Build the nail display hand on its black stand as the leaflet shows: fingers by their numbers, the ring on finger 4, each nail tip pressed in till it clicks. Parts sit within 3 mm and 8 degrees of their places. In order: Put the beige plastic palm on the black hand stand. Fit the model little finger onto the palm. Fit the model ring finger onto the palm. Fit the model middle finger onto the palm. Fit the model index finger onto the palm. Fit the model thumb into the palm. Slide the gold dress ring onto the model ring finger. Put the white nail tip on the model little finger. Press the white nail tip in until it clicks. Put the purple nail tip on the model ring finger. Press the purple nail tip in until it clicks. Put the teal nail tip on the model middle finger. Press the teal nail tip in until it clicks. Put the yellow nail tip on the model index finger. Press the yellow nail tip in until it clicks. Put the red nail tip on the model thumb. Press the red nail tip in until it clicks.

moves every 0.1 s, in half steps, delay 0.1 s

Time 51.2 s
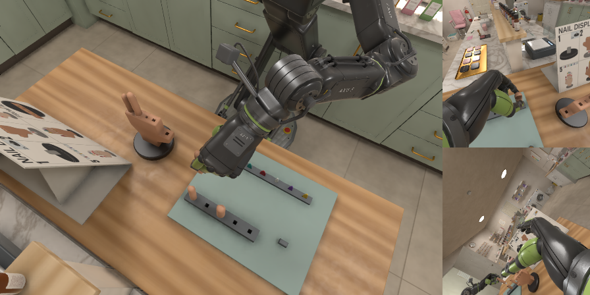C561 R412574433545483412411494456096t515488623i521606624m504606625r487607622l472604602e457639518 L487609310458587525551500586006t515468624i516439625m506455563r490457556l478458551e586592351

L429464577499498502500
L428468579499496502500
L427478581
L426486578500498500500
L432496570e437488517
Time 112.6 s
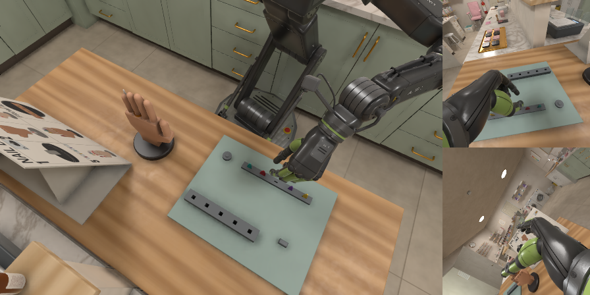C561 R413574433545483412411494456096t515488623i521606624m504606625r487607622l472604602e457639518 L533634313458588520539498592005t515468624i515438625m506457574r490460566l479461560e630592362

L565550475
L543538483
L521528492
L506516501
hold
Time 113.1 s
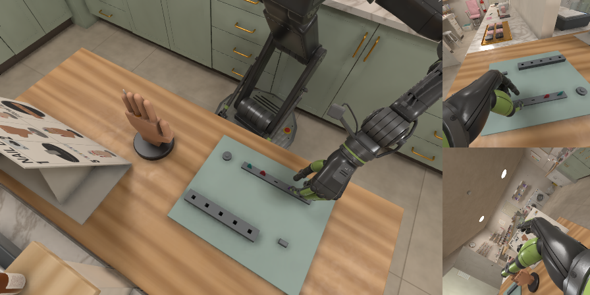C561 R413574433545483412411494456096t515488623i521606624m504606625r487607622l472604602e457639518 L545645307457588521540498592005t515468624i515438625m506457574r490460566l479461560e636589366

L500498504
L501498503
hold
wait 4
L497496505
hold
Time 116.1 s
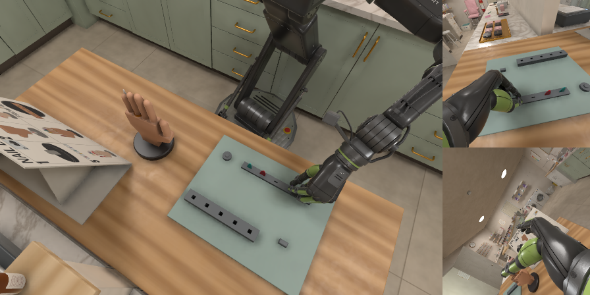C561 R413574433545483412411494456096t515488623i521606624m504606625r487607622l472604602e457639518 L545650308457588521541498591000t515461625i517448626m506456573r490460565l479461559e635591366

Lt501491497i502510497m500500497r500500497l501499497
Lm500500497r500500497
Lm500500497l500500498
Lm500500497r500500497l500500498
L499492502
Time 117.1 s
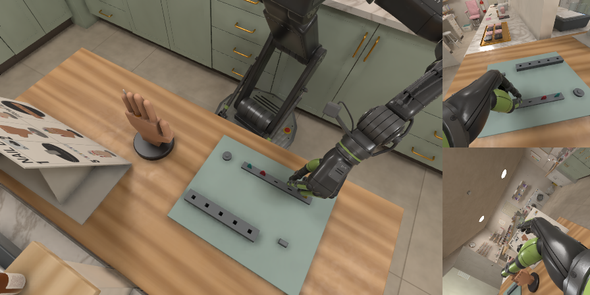C561 R413574433545483412411494456096t515488623i521606624m504606625r487607622l472604602e457639518 L542643309457588521540498592000t515460624i517448626m506456564r490459557l478459552e635590366

L432424532500498500500
L429422533
L427424534
L423428537499498502500
L420432538
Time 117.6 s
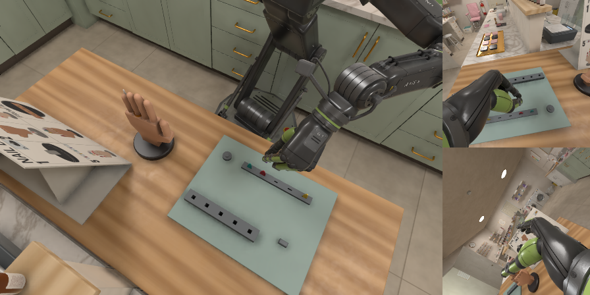C561 R412574433545483412411494456096t515488623i521606624m504606625r487607622l472604602e457639518 L523623317456588520539498592000t515461624i517448626m506455563r490458556l478459551e627591360

L420438540500498500500
L417440541498498499500e421494472
L414444542497496501500e413490475
L414444542
L414448542499498502500
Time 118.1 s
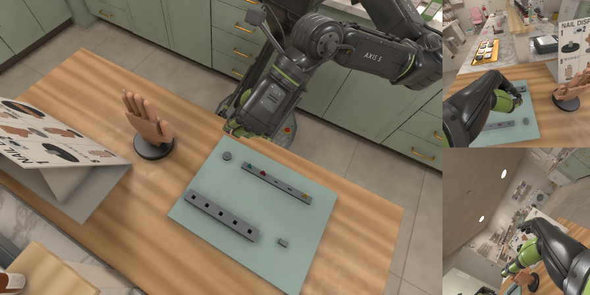C561 R412574433545483412411494456096t515488623i521606624m504606625r487607622l472604602e457639518 L501607327455588517536500593000t515461624i517448626m506455563r490458556l478459551e607592353

L412450543497498501500
L412456543498496499500
L409460543
L406470544499498502500
L404484544497498501500e406480518
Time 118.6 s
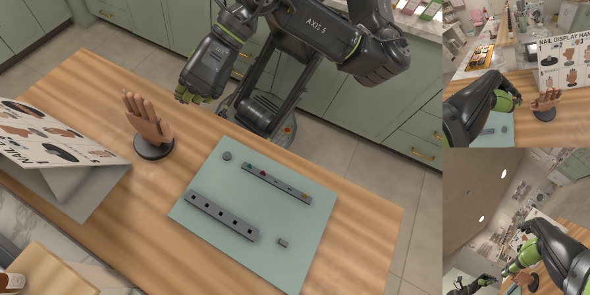C561 R412574433545483412411494456096t515488623i521606624m504606625r487607622l472604602e457639518 L476596337455588516534501594000t515461624i517448626m506455563r490458556l478459551e580588351

L405500542497496501500e409486524
L411510540e414492528
L423518537499498502500e432500528
L449518525t502490497m500499499r500499500
L476522513
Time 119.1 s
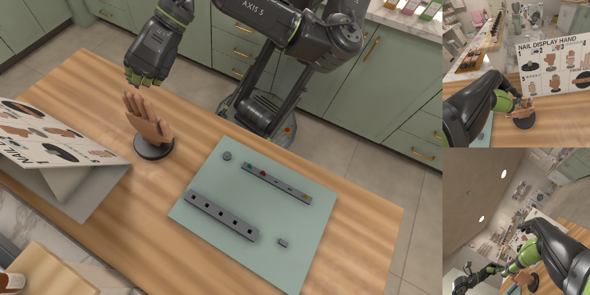C561 R412574434545483412411494456096t515488623i521606624m504606625r487607622l472604602e457639518 L453598348454588514533502595000t515461624i517448626m506455563r490458556l478459551e557584357

L496518503
hold
hold
hold
L502498501
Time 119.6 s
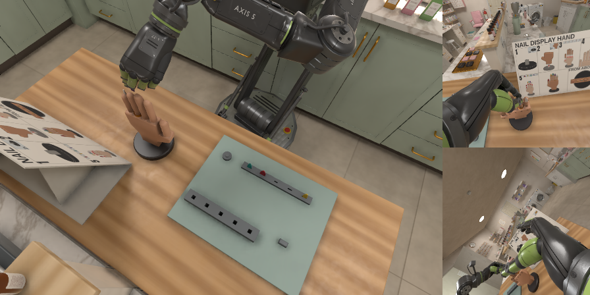C561 R412574433545483412411494456096t515488623i521606624m504606625r487607622l472604602e457639518 L451601349454588514532502595000t515460624i517448626m506454562r490457556l478459551e554586358

hold
hold
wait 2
L507498499
L508498497
hold
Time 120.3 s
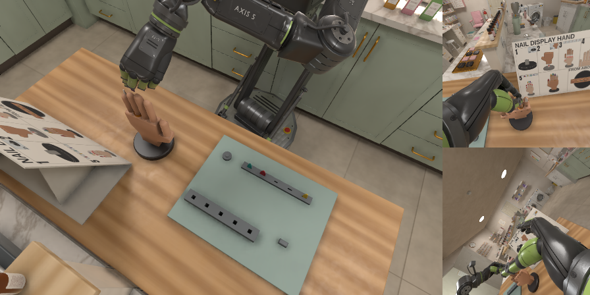C561 R412574434545483412411494456096t515488623i521606624m504606625r487607622l472604602e457639518 L451601349454588514532502595000t515460624i517448626m506454562r490457556l478459551e554586358

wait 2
L501498498499500502500
L501500494
L500502491498498504500
L500502491500498504500
L501504494500498504500
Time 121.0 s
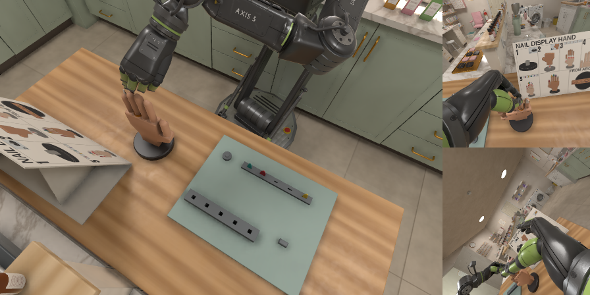C561 R412574434545483412411494456096t515488623i521606624m504606625r487607622l472604602e457639518 L450601347453587513532503595000t515460624i517448626m506454562r490457556l478459551e555587358

L502504496
L504504500
L504504502
L504506502
L504506502
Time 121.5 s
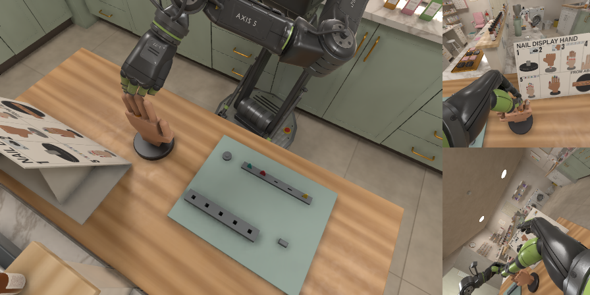C561 R412574434545483412411494456096t515488623i521606624m504606625r487607622l472604602e457639518 L450603346451586513531504595000t515460624i517448626m506454562r490457556l478459551e555588358

hold
hold
Lt503492497i501508497
Lt501496499i500503499
Lt500501500i500499500
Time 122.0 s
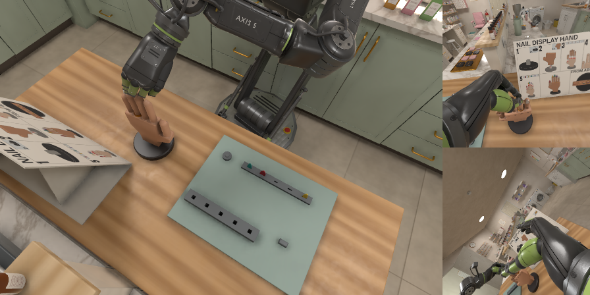C561 R412574434545483412411494456096t515488623i521606624m504606625r487607622l472604602e457639518 L450604347451586513531504595000t516460624i517448626m506454562r490457556l478459551e555589358

Lt500503500i500498500
L504498502t500505500i500496500
Lt500508500i499490500m500501504r500502502l500501502
Lt500505500i499492500m500503505r500501504l500501503
Lt500502500i499495500m500501507
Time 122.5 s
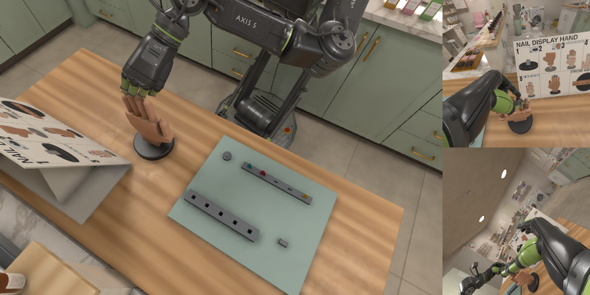C561 R412574434545483412411494456096t515488623i521606624m504606625r487607622l472604602e457639518 L450604347451586513531504595002t515466624i517443626m506455563r490458557l478459552e555589358

Li499500500m500500504r500501506l501501505
L504496500501498498500m500500502r500501505
L504494502504496495500m500500502r500501505l501501504
L503492504505492494500m500500502r500500502l500500502
L503492504505492494500m500500502r500500502
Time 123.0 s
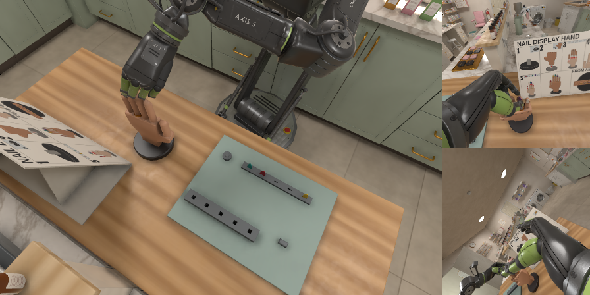C561 R412574433545483412411494456096t515488623i521606624m504606625r487607622l472604602e457639518 L450604347452587513530502596005t516468624i515439626m507457570r490460564l479461558e554588358

L504494502504494495500m500500502r500500501l500500501
Lm500500502
Lm500500502
Lm500500502
Lt499498500i500504500
L503496499t500495500i501506500
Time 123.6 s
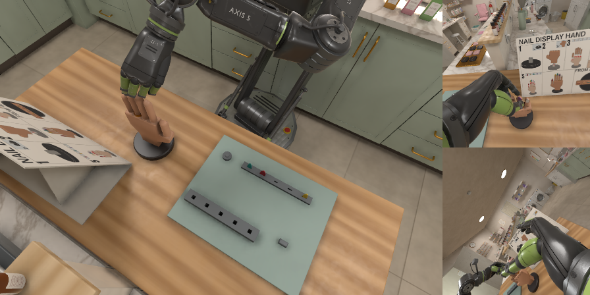C561 R412574433545483412411494456096t515488623i521606624m504606625r487607622l472604602e457639518 L450603347455588514525498597005t516468624i515439626m507457574r490460566l479461560e552586359

Li501507500
L503498499501500503500t500495500i501507499
Lt500495500
hold
Lt500493497i501508497m500500499r500500499
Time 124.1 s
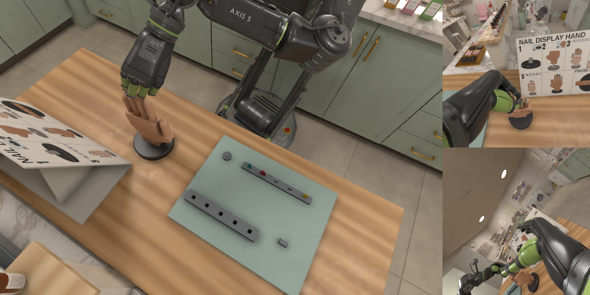C561 R412574434545483412411494456096t515488623i521606624m504606625r487607622l472604602e457639518 L450603347454588514525498597000t515462625i516447626m507457574r490460566l479461560e552586359

Lt501484493i503518492m500500497r500500497l500500498
Lt503476488i505526487l501500497
Lt503475488i505526486m500500497r500500497
Lm500500497r500500497l501499497
Lt508484493i503516491m500500497l500500498
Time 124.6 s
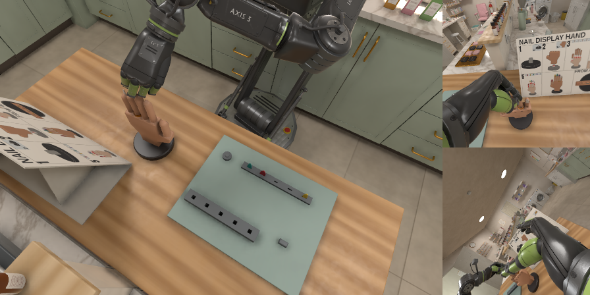C561 R412574434545483412411494456096t515488623i521606624m504606625r487607622l472604602e457639518 L450603347454588514525498597000t510454621i519457622m507456571r490460563l479461557e552587359

L504496502t508488495i502511494m500500499
L502494501t508500500i500497500m500500502r500500502l500500502
L503492499t507511503i498484503m500500505l500500504
L504490500t506513504i497482504
Li497484504r500500502
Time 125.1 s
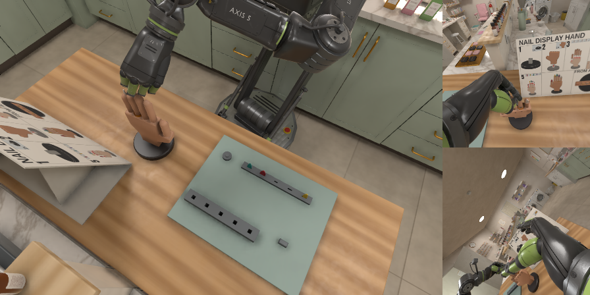C561 R412574434545483412411494456096t515488623i521606624m504606625r487607622l472604602e457639518 L450602347454588514525498597000t508455621i518455622m507457571r490460563l479461557e552586359

Lt505507502i498491502r500500502
L503502499r500500502
L503506499t501501500
L504506502
L504502502
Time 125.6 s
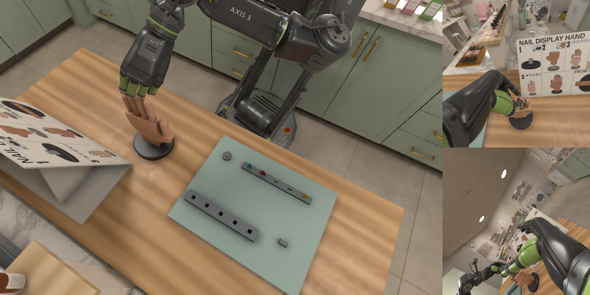C561 R412574434545483412411494456096t515488623i521606624m504606625r487607622l472604602e457639518 L450603347454588514525498597004t515467624i515440625m507456574r490460565l479461559e552586359

hold
L503500499
hold
hold
L504498502t500498500i500502500
L504498502501500498500t500495500i501505500
